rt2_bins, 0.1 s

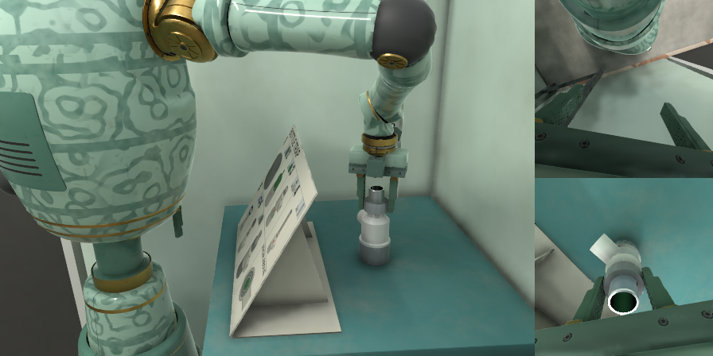R 293 -466 131, 0 0 -100, 15 -99 0, 50. L 202 77 -3, 0 -1 -100, 0 100 -1, 110. Base. Camera -561 -718 537, 80 48 -36, 50 -86 -4

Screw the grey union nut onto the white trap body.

0 128 128 128 127 127 88 162 128 128 128 128 128 128 0 128 128 128
